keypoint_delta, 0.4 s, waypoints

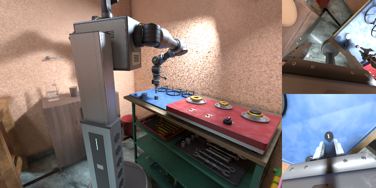R 140 354 1198, 0 100 0, -8 0 -100, 32. L -171 44 1423, 0 100 0, 93 0 -37, 110. Base. Camera 436, -1 30 95, 100 2 0

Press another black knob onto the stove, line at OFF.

R501502500501500500501501500 L501500499 B500500500
